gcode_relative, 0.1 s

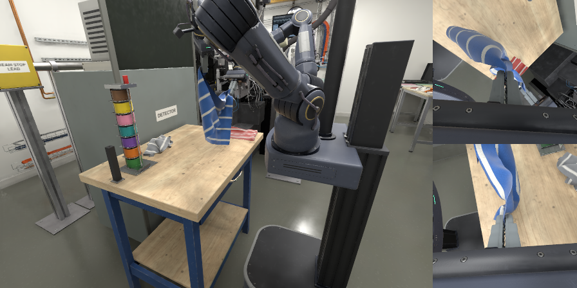R 413 -121 1112, 9 63 -77, 99 -16 -2, 2. L 420 126 1234, 25 -41 -88, 64 -61 47, 2. Base. Camera 12 847 1247, 42 -83 -37, -90 -44 -3

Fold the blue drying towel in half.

T1 G91 G1 X-2.5 Y-3.6 Z4.6 A-1.2 B0.0 C1.1 S0.0
T2 G91 G1 X-2.4 Y3.6 Z-3.7 A-1.1 B3.0 C2.4 S0.1
